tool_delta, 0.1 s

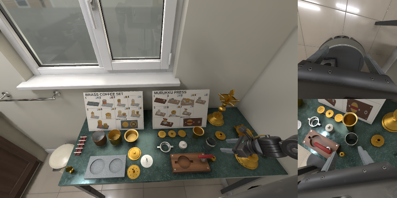R 437 663 313, -37 83 41, 73 -2 68, 64. L -297 1100 -184, 0 99 11, 0 -11 99, 110. Base. Camera 1624, 0 69 72, 100 0 0

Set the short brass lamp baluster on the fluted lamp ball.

R498481508515497478500 L500500500 B500500500
